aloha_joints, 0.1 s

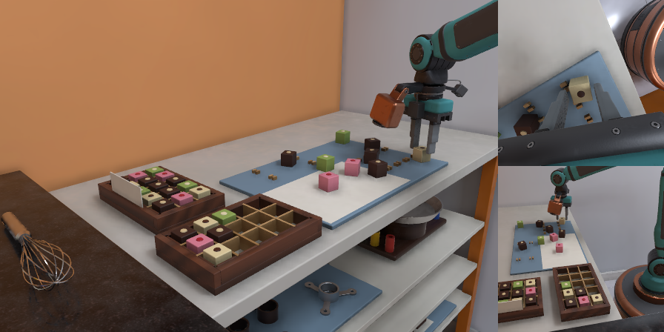R joints 11 1 111 0 68 -100, 630 -108 47, 0 0 -100, -100 2 0, 41. Camera -91 720 371, 85 -41 -34, -45 -89 -3
[0.189, 0.010, 1.940, 0.003, 1.190, -1.741, 0.37]

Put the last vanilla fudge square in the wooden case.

[0.189, 0.010, 1.940, 0.003, 1.190, -1.741, 0.35]
